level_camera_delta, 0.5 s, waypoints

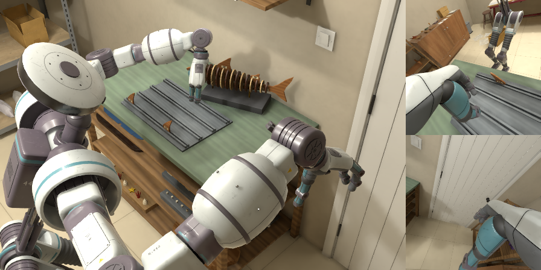R 269 844 762, 0 100 0, 91 0 41, 119, tips 21 -14 152, 30 130 154, 6 130 155. L -76 1195 1658, -14 97 20, -4 -21 98, 31, tips 21 -32 153, 30 -84 154, 6 -84 154. Base. Camera 1360, -2 65 76, 100 3 0

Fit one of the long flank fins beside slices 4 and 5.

R500500500500500500500 L431526467466571474501t500500500i500501500 B500500500
